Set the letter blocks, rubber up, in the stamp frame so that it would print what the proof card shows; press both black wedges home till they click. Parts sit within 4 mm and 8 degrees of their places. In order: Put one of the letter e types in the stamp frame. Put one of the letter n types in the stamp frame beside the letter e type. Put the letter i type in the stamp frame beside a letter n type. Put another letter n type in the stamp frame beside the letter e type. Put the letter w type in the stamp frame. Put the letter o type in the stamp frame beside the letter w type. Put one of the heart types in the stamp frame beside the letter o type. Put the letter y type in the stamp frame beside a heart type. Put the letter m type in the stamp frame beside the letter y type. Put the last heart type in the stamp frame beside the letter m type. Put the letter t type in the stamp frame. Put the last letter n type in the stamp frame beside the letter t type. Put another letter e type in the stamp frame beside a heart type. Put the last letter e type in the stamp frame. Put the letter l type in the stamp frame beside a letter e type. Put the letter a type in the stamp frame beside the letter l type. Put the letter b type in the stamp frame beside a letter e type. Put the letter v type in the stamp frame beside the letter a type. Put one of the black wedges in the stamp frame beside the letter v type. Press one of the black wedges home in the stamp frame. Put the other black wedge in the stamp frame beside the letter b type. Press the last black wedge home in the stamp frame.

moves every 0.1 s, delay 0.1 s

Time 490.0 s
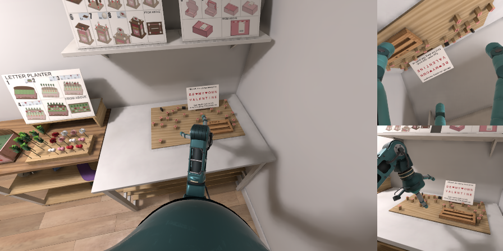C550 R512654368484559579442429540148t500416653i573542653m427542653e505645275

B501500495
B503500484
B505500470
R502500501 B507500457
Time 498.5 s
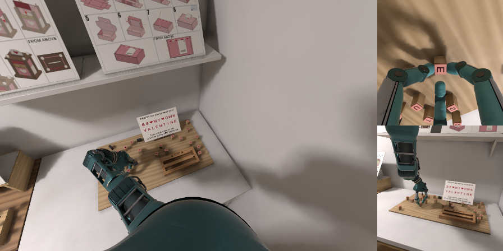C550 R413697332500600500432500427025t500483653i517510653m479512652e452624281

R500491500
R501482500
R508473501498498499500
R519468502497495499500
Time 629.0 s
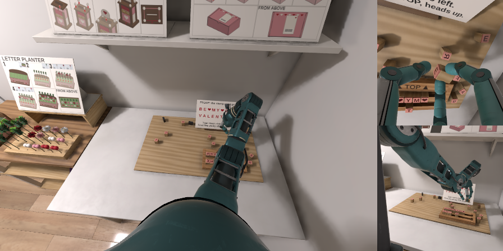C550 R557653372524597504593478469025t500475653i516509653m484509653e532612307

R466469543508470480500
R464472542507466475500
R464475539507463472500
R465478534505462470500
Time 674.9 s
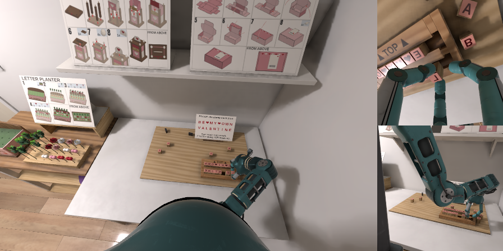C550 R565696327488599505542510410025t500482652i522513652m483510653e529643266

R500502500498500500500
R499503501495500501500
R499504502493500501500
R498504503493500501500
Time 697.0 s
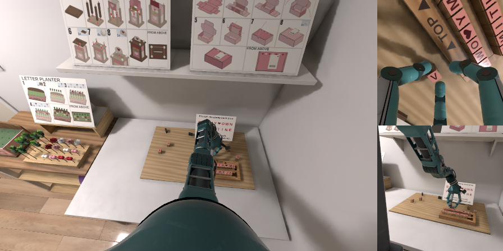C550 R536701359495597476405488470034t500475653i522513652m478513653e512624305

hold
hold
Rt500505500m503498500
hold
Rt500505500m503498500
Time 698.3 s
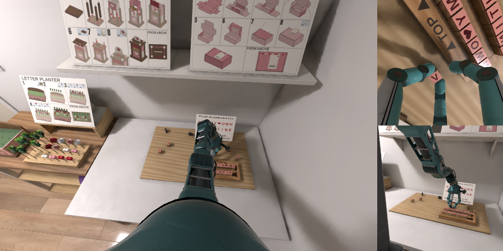C550 R536701359495597476405488470025t500481653i522513652m484509653e512624304

Rt500506497
R500498500
R500491500
R501482500500501500500
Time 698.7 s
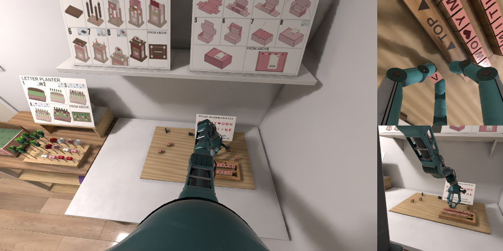C550 R536699358495597476405488470025t500482652i522513652m483510653e511625304

R505470502503510499500
R510463504507521497500
R516468505511534497500
R520479506513544497500
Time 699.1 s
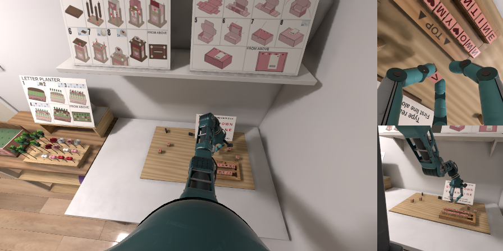C550 R541685361493599492400493507025t500482652i522513652m483510653e513626302

R523489506513549498500
R523496505512550499500
R523500504512549500500
R522502504512549501500
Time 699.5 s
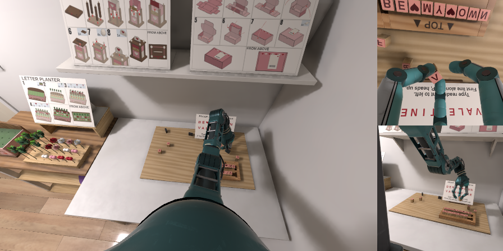C550 R549683363495599513424488564025t500482652i522513652m483510653e520623304

R521504504512549501500
R520505503513549502500
R519505502513549502500
R517504500512549503500
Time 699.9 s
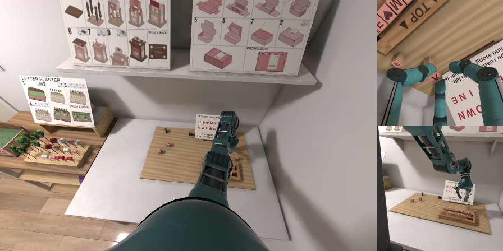C550 R558685365509595530486471595025t500482652i522513652m483510653e526621303

R515503498511549505500
R514502495510549506500
R513501491508549508500
R511500487506549511500
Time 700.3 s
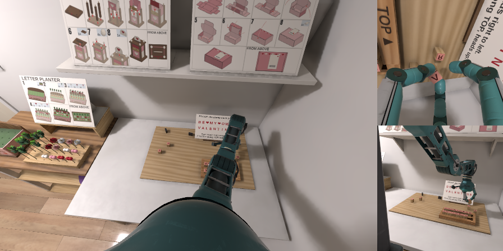C550 R565686362526592530562461568025t500482652i522513652m483510653e530623299

R509499484503549513500
R507499480501549514500
R506498476500549514500
R506497473500548514500
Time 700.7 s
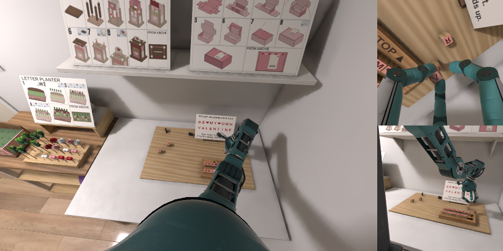C550 R568686354523596515596474515025t500482652i522513652m483510653e535626293

R505496471500549512500
R505495468500550510500
R504496466502549507500
R503497465505549503500
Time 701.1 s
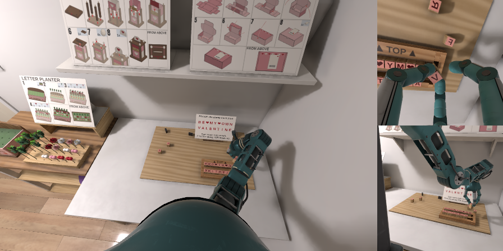C550 R570684339514599502578490438025t500482652i522513652m483510653e534635280

R501501464508546496500
R499507466509540491500
R496517477506526491500
R495524490503511494500
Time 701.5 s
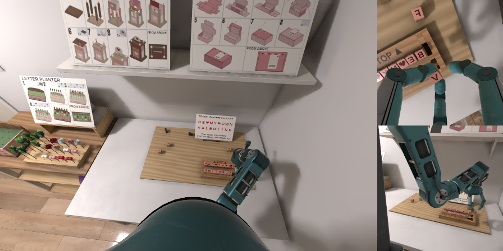C550 R570688328525597503538493408025t500482652i522513652m483510653e520647263

R496522498501503497500
R498515500
hold
R500502500
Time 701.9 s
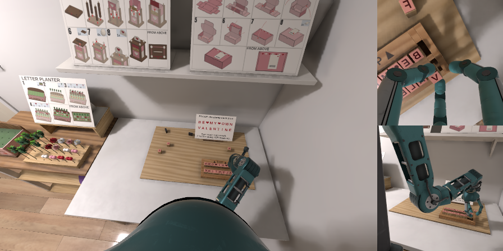C550 R569694327526596503537493407025t500482652i522513652m483510653e517648259

hold
hold
hold
R499501501499500501500
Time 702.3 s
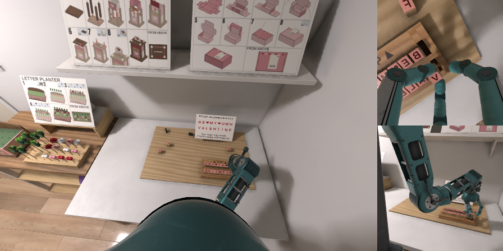C550 R569694327526596504537493407025t500482652i522513652m483510653e517648260

R498503501498500502500
R498503500
R499503500
R500503499499500500500
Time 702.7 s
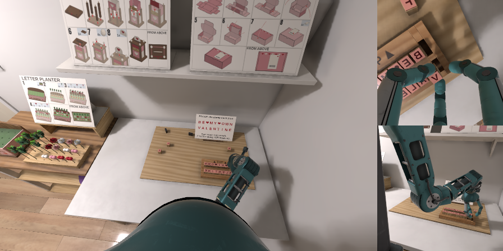C550 R568695327525597502537492408025t500482652i522513652m483510653e517648261

R500502499497500500500
R500502501495500501500
R499504503494500501500
R499505503494500501500
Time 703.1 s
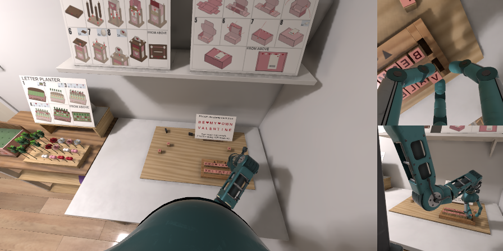C550 R568696327524597496537487408025t500482652i522513652m483510653e519647263

R498505503494500500500
R498503502496500500500
hold
hold
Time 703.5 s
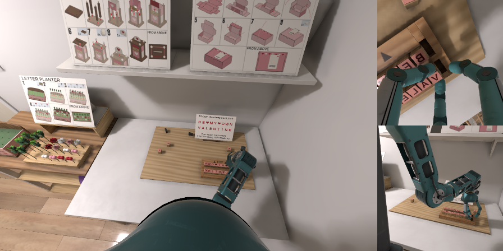C550 R568698328524597490537481409025t500482652i522513652m483510653e520646266

Rt500497500m497502500
Rt500496500
Rt500495500
Rm497502500
Rt500500501m498501500
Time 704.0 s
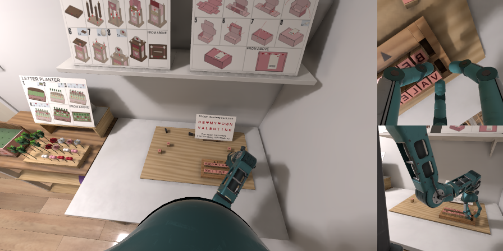C550 R567698328524597490537481409031t500477652i522513652m480512653e520646266

Rt500501500
Rm500500499
Rt500501500
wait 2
R500491500i499499500
R500479501500501501500t500504498i495497498m504497498
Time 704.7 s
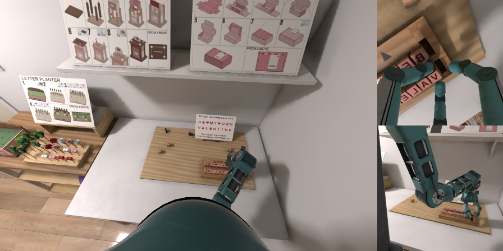C550 R567696328523597490538481409030t500479653i522513652m479512652e520646266

R504462507503506506500t500501500i498499500m501499500
R508448512506511512500t500502499i498499499m501499499
R511441515507511513500t500504499i495497498m505497498
R511441517506509510500t500499501i499500501m500500501
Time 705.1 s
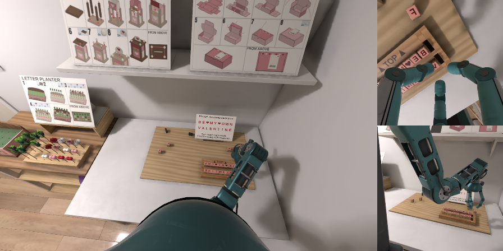C550 R570676332509599495528493404023t500482651i518510651m482510651e528641272

R510441517505506506500t500501500i498499500m501499500
R509440517504504502500t500496501i502501502m498501502
R509440517504502498500
R509440517504500495500
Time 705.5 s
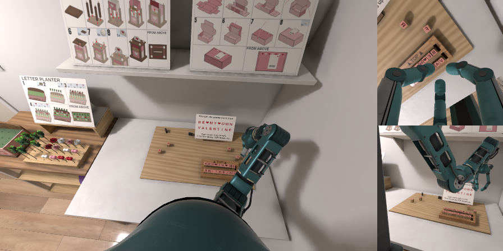C550 R574650340506600502522501402025t500480652i518510652m482510652e538632282

R508441516504498493500
R508441515504497490500
R507444513504496488500
R505450512503495488500
